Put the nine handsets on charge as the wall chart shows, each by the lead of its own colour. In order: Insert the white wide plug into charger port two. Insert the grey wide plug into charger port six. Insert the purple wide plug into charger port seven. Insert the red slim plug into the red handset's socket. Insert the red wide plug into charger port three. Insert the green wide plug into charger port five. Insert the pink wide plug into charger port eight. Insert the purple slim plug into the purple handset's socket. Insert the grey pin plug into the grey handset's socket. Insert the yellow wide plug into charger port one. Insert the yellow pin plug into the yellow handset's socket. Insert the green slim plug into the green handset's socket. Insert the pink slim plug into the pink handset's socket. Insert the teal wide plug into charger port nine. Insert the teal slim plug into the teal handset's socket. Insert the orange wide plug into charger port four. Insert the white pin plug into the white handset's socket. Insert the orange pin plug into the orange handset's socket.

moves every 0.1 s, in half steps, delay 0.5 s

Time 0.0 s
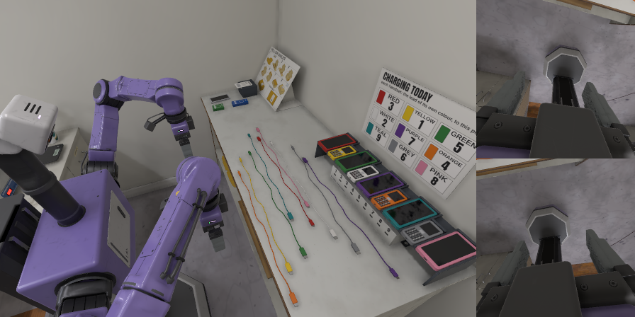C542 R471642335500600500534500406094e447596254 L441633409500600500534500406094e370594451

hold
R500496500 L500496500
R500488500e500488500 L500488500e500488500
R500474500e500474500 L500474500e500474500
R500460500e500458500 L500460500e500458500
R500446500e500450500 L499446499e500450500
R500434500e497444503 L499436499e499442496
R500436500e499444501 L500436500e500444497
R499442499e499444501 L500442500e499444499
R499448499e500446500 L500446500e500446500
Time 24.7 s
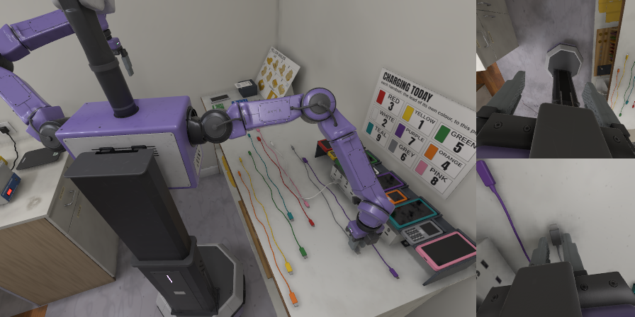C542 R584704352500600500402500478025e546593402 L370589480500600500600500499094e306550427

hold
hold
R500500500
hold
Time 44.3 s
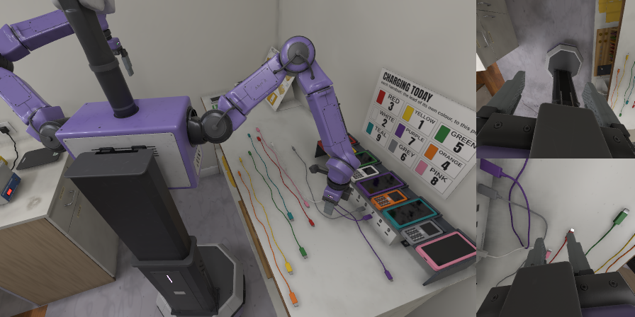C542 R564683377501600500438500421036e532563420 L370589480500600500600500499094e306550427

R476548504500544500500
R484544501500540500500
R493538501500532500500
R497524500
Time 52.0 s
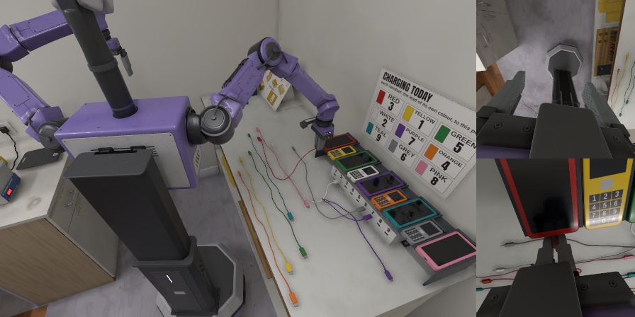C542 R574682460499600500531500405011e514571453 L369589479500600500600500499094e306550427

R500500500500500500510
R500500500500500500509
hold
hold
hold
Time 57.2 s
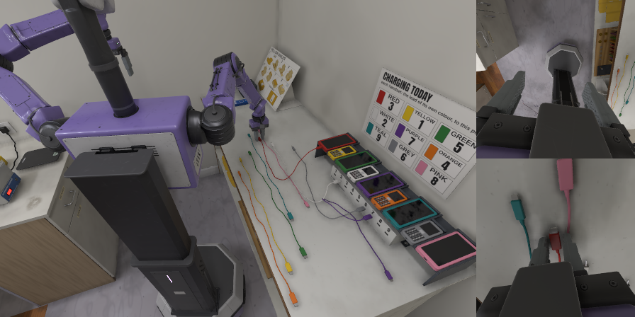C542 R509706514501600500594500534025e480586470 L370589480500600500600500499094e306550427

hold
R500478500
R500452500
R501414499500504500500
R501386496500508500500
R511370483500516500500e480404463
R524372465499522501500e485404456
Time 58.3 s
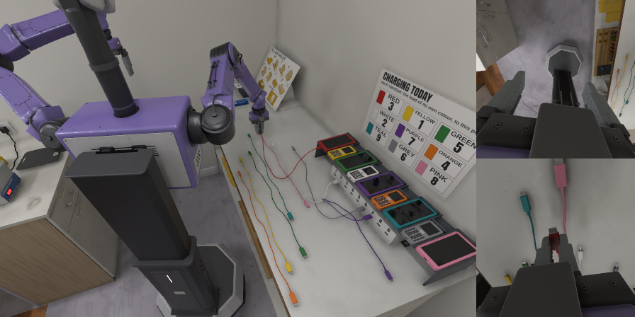C542 R509692513501600501595499531015e479576468 L370589480500600500600500499094e306550428

R586496380499550501500
R585500379499550499500
R584500380499550499500
R584500380499550499500
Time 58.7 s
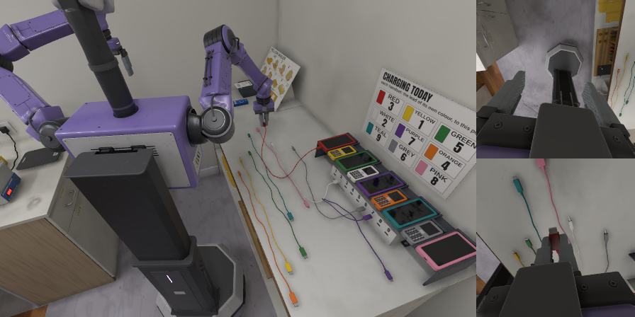C542 R517675503500600501599499513015e478561460 L370589480500600500600500499094e306550428

R584500380499550501500
R584500380499550501500e559494472
R585500381500550500500
R585500381499550499500
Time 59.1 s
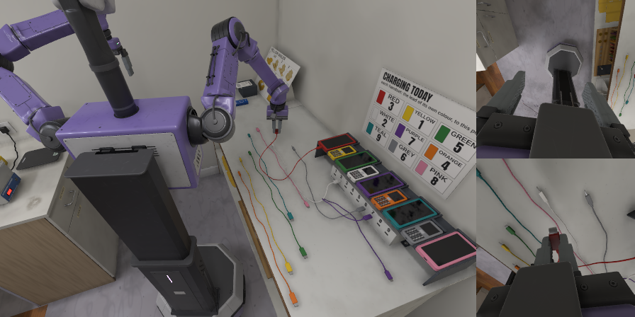C542 R531674483500600501599500484015e485555454 L370589480500600500600500499094e306550427

R585500381499550499500
R584500380499550499500
R584500380499550499500
R584500380499550499500e564518468
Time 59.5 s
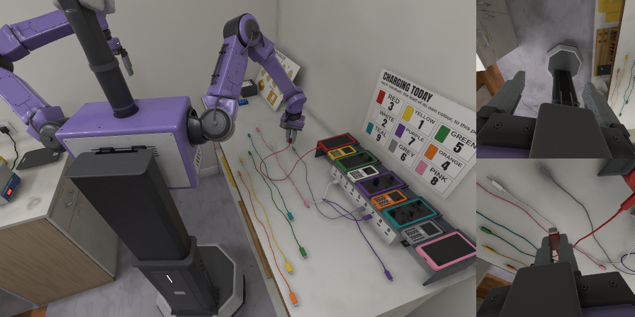C542 R545674463499600500590501457015e496552449 L370589480500600500600500499094e306550427

R585500381499550499500e562524469
R585502381499550499500e565530466
R584514388499546499500e569538462
R577530401500540500500e571548461
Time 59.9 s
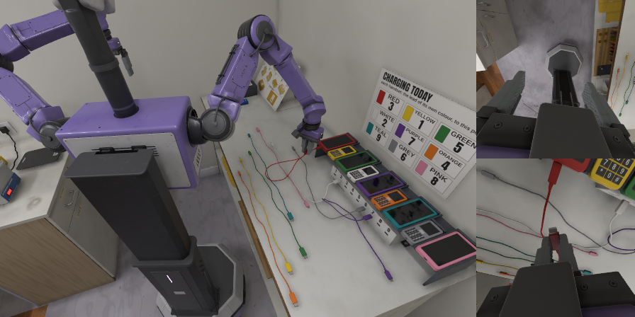C542 R559674443500600500574500432015e507553443 L370589480500600500600500499094e306550427

R561556428500532500500
R547578456499526499500
R531592483500518497500
R521592499
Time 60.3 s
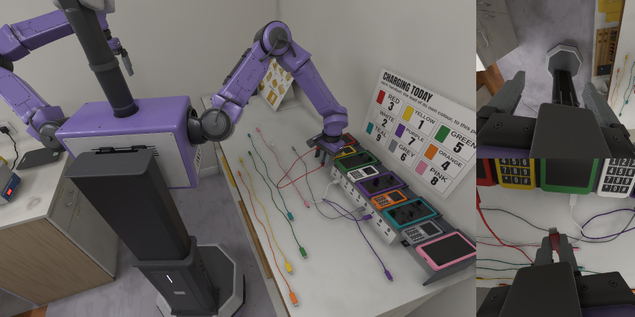C542 R573674423500600500551500414015e518556437 L370589480500600500600500499094e306550427

R513576504
R508556506
R504532504
R501514504500500500500
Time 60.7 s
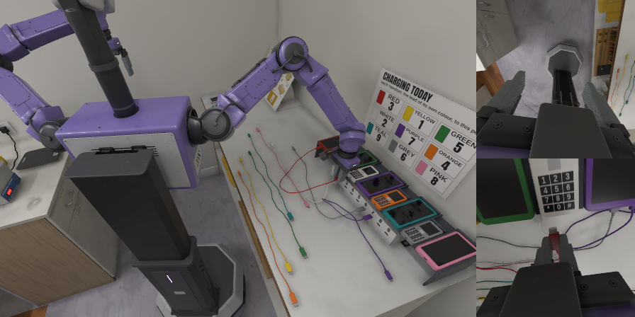C542 R583684411499600500534500406015e529565431 L370589479500600500600500499094e306550427

hold
hold
R500500500
hold
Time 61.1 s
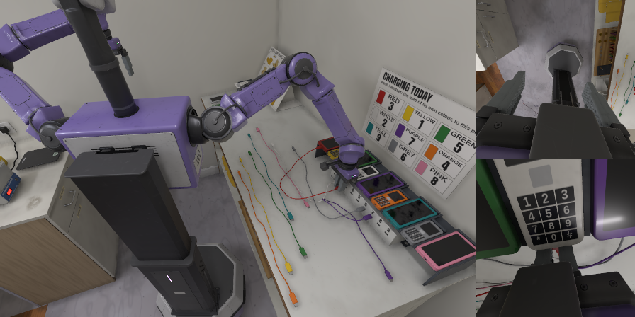C542 R586696411500600500531500405015e536575428 L370589480500600500600500499094e306550427

hold
R504502501
R507502504
R511502506
R514500506
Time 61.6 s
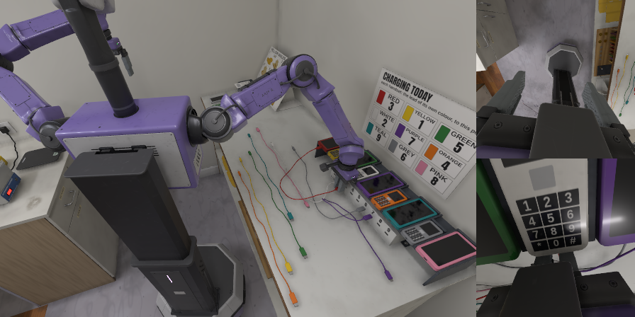C542 R586697411500600500531500405015e536576428 L370589480500600500600500499094e306550427

R517500506
R520502506
R524502507
R525502509
hold
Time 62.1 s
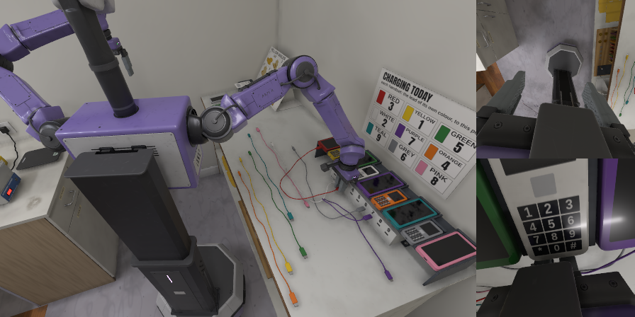C542 R587698412500600500531500405015e537577428 L370589480500600500600500499094e306550427

R514502506
R503502503
R499502501
hold
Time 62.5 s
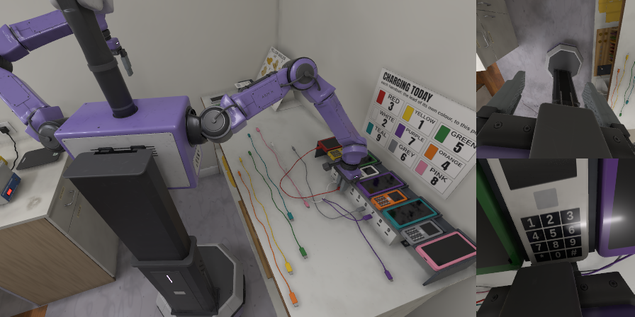C542 R588698412499600499531500405015e537579427 L369589479500600500600500499094e306550428

hold
R497500500
hold
hold
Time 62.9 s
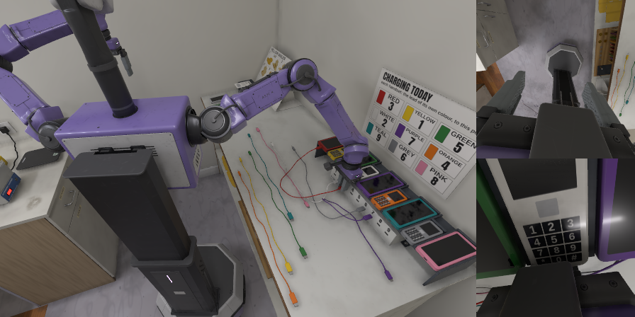C542 R589698412499600500531500405015e538579427 L369589479500600500600500499094e306550427

R497500500500500500510
R497500500500500500509
R500500500
hold
hold
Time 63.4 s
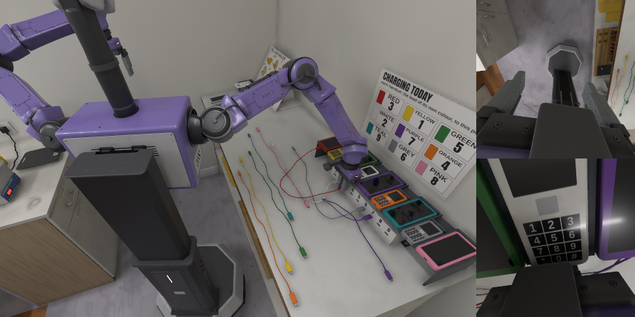C542 R589698412500600500531500405015e537578427 L370589480500600500600500499094e306550428

hold
hold
hold
R492480497
R483456494
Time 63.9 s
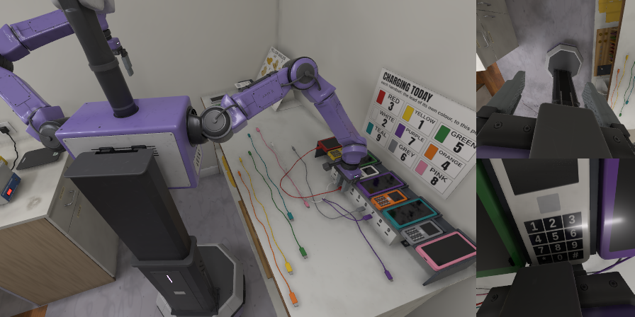C542 R589698412500600500531500405024e537578428 L370589480500600500600500499094e306550427

R470428490500502500500
R460410486500506500500e455428520
R452404477500520500500e448426521
R448410467501534501512
R442432450501544501500
R438456432500548503500
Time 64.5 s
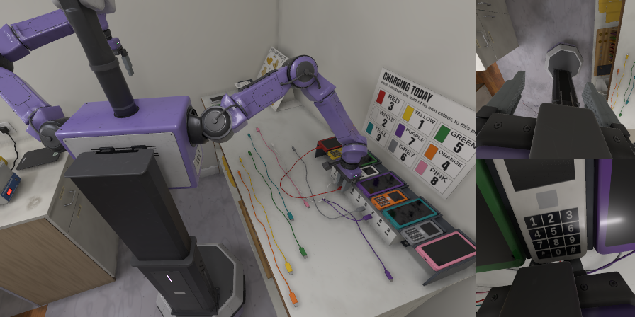C542 R588695412500600500531500405024e536576428 L370589480500600500600500499094e306550427

R436478419499550501500
R436492411499550501500
R438498409500550500500
R437500408500550500500
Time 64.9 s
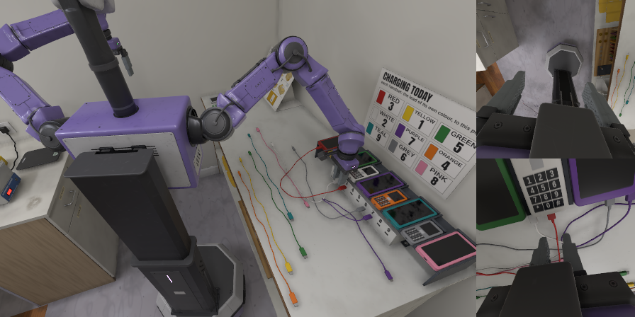C542 R581680409501600500522500403030e528564431 L370589480500600500600500499094e306550428

R437500408500550500500e510494473
R437500408499550501500
R437500408499550501500
R436500411501550501500
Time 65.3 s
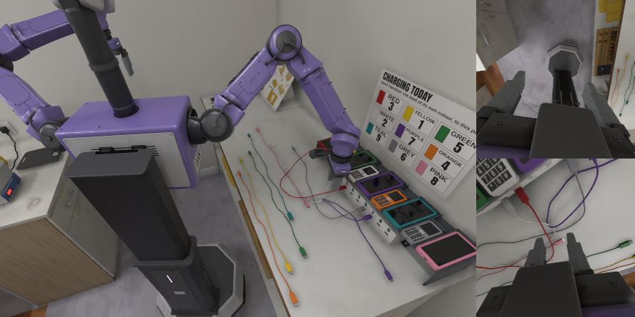C542 R571675397501600500494500400036e524557429 L370589480500600500600500499094e306550428

R437500408500550500500e521518476
R437502408500550500500e527528482
R438506409499550501500e537546489
R442516414499550501500e542550475
